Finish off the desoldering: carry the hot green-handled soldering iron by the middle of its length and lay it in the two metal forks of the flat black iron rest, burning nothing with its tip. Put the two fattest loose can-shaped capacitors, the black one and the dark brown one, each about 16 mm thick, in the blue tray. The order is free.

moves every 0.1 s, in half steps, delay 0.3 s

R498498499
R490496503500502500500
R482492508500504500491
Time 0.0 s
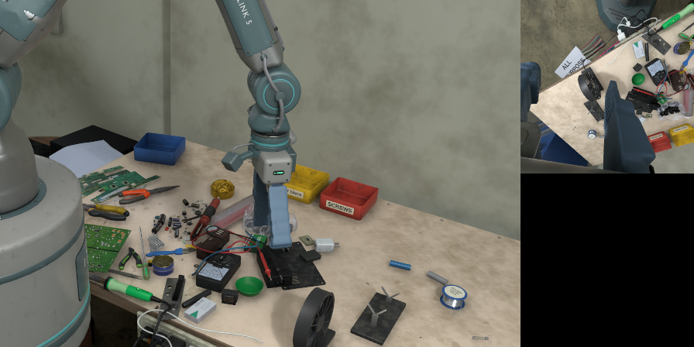C526 R509643489500600500472500596090e460497479

R463486518498510499500
R443480528498516499492
R422474537498520499500
R409470543498524499491
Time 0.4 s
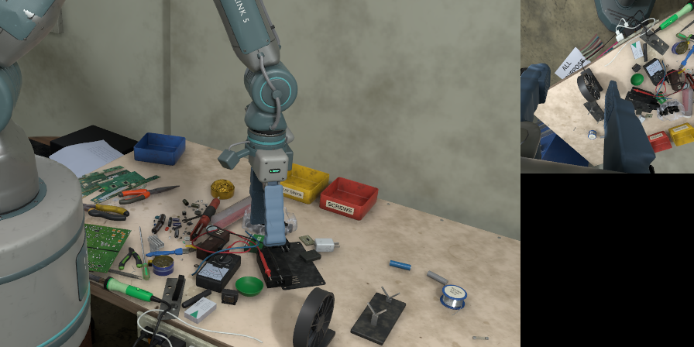C526 R507642490500600500474500597081e459496479

R403470547497526501500
R401468548497526501492
R401468548497528501500
R401468548497528501491
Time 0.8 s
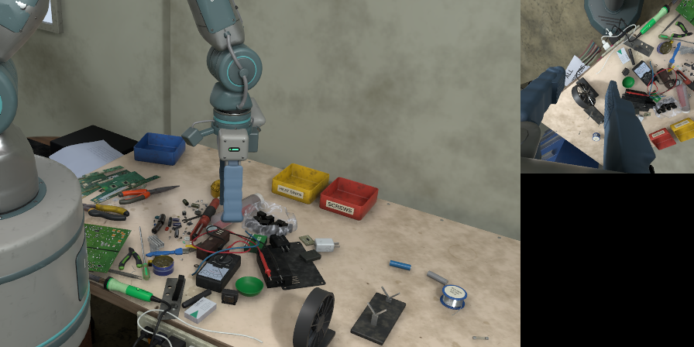C526 R491637498501600498490502599064e448490483

R401468548497528501500
R401468548499526504492
R403470547499526504500
R403470547499526504494
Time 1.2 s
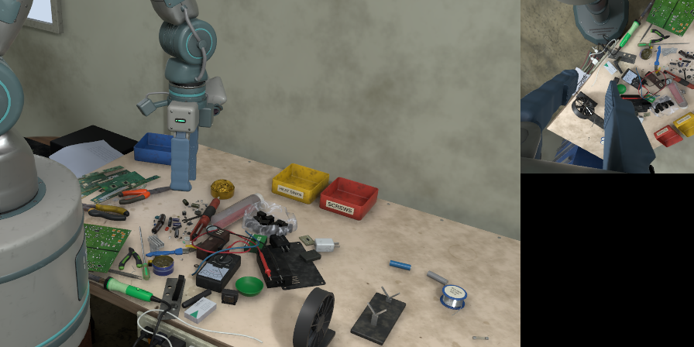C526 R471630509501600495510505599046e433484486

R414472542499524502500
R425476536499520502500
R446482525500516504500
R464486516500510504500
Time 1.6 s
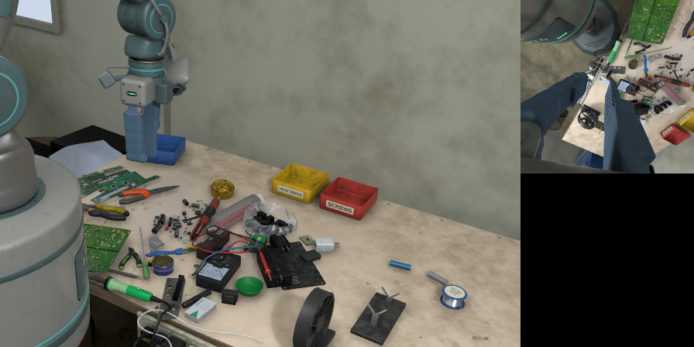C526 R451624519499600494528506596032e419480486

R482492508501506503500
hold
R496498499
hold
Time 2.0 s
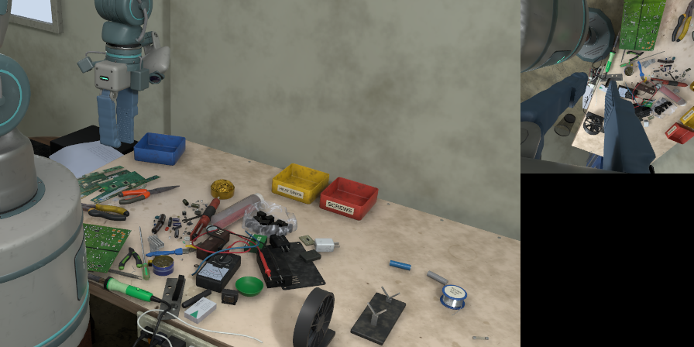C526 R441621524498600493537507592032e412478485

hold
hold
hold
R497496497
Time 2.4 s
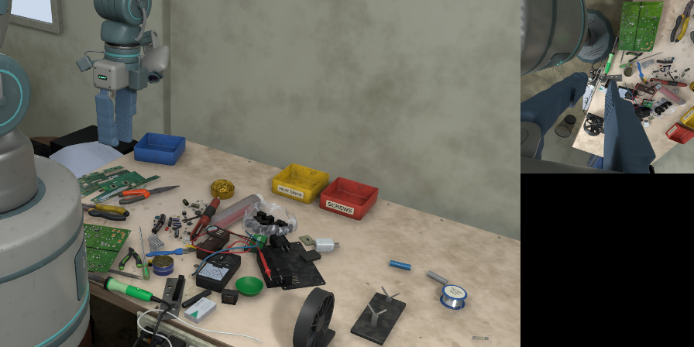C526 R440621525497600493538507592032e412478485

hold
hold
hold
hold
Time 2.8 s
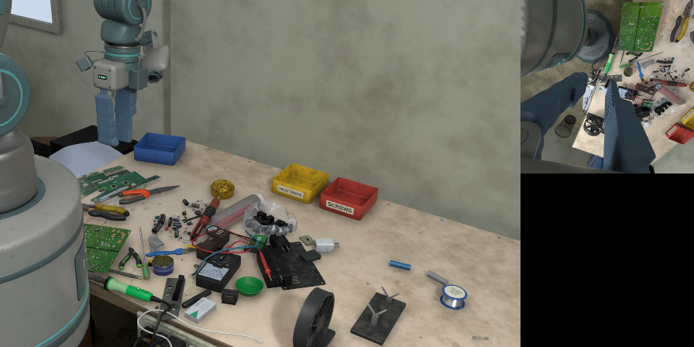C526 R440621525497600494538507592032e412478485

R499502497
R499510497e500512500
R499518497e499522497
R499526497e497530497
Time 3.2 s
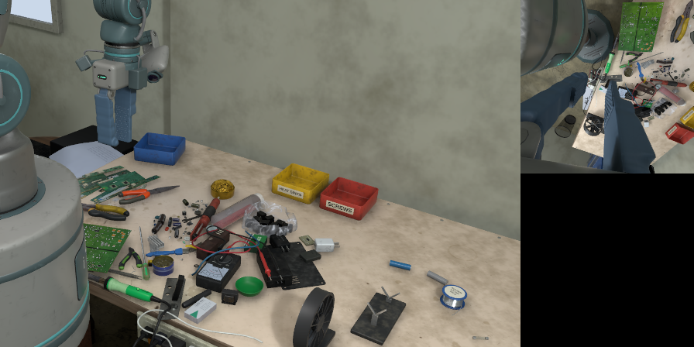C526 R440621525497600494538507592032e411478484

R499530497e498536499
R499540497e501542503
R499546497e504544506
R499550497e507546511
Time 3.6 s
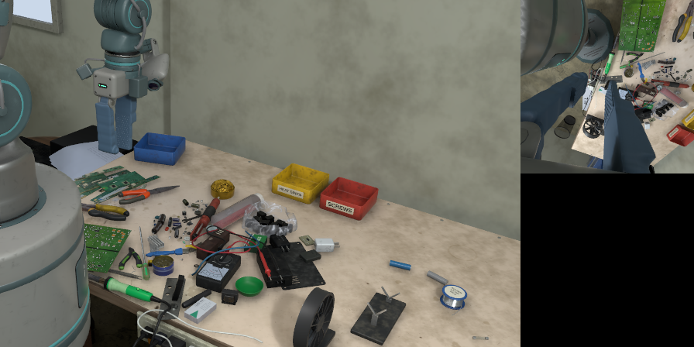C526 R440626525497600494538507592032e411482484

R498548499e505544508
R496542499e501544503
R497538497e498542499
R499538497e500542500
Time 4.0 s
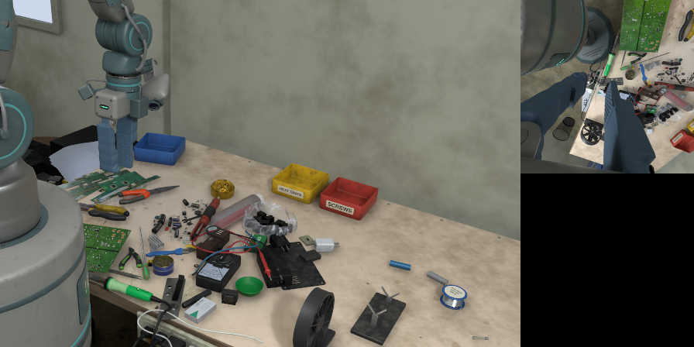C526 R440636524497600493538507592032e412491486

R499538497e500542500
R499540497e500542500
R499538497e500542500
R499538497e500542500
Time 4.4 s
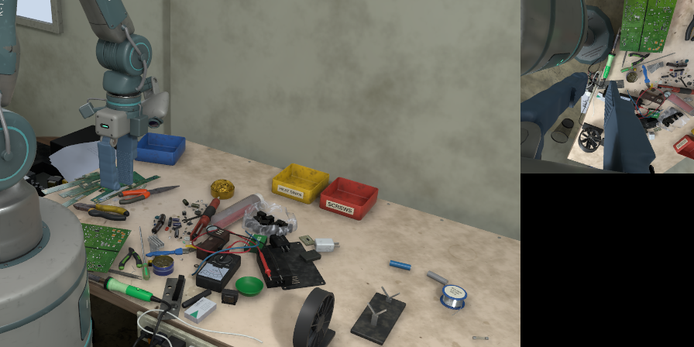C526 R440645525497600493538507592032e412500486

R499540497e502542501
R499540497e501542503
R498540499e501542503
R498538499e500542500
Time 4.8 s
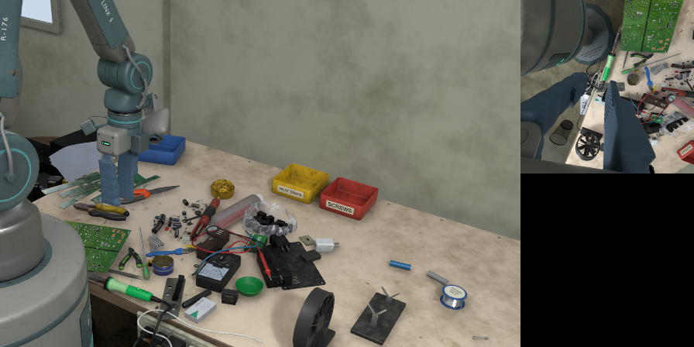C526 R440654524497600493538507592032e412509486

R499538497e499542497
R499540497e500544500
R499540497e500544500
R499540497e498542499
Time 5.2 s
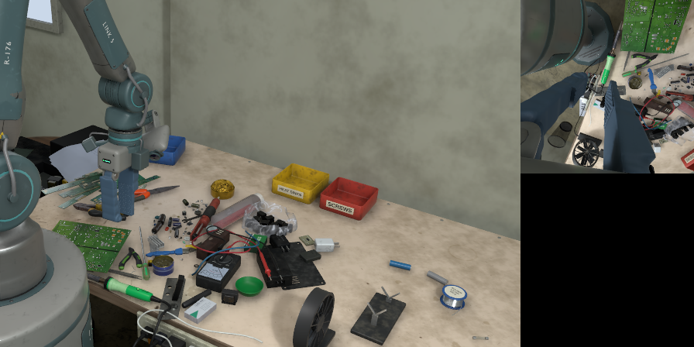C526 R440662525497600493538507592032e413517486

R499540497e500542500
R499540497e500542500
R498540499e500542500
R498540499e500544500
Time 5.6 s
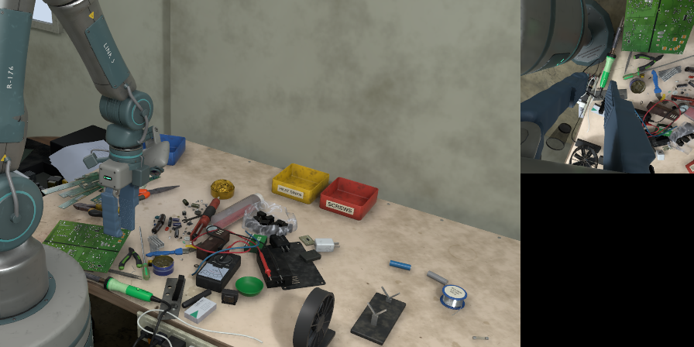C526 R440671524497600494538507592032e412526486

R499540497e500544500
R499540497e500544500
R499542497e500544500
R498542499e500544500
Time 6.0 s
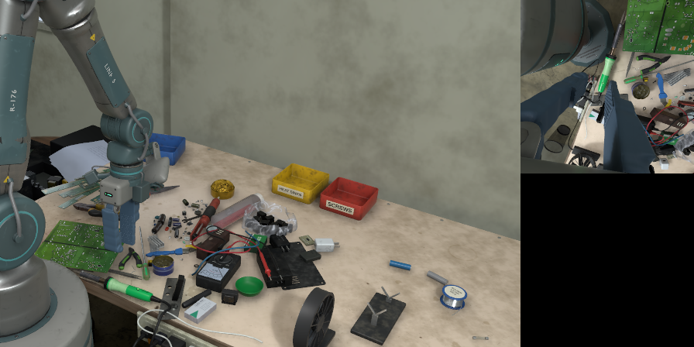C526 R440680525497600493538507592032e412535486

R499542497e500544500
R499540497e500544500
R499540497e500544500
R498538499e498542499
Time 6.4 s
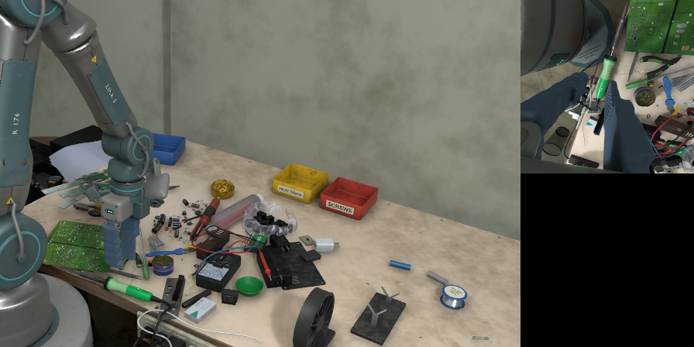C526 R440689524497600494538507592032e412544486

R500534500e497542497
R500528500e493538491
R499520497e495528492
R499510497e499516497
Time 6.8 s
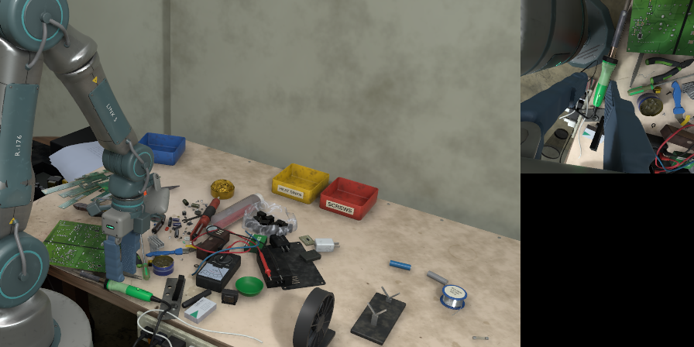C526 R440698524497600493538507592032e412553486

hold
hold
hold
R498502499
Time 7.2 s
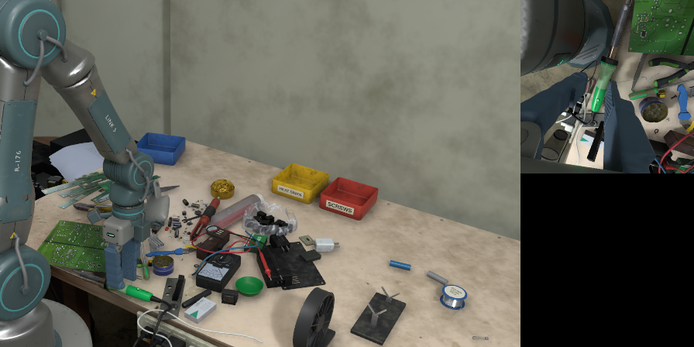C526 R440702524497600494538507592032e411559484

R497506501
R497508501
R499510502
R500510500
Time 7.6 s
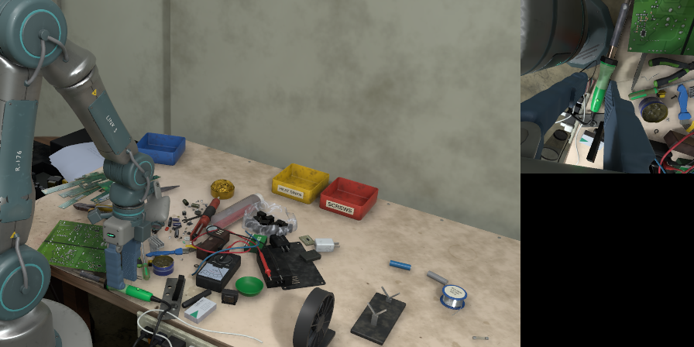C526 R440702525497600494538507592032e411559484

R500510500
R498510499
R499510497
R499510497
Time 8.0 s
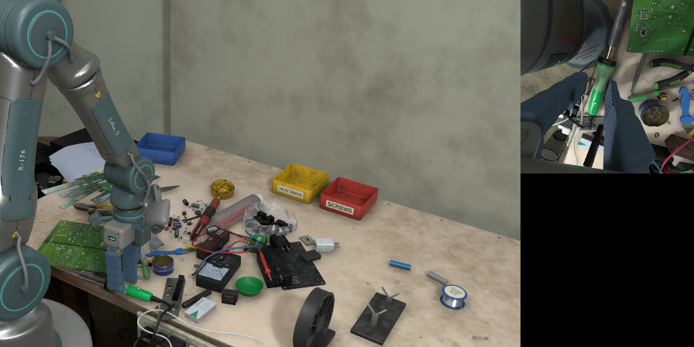C526 R440705525497600493538507592032e413560487

R499510497
R499510497
R499510497
R499510497
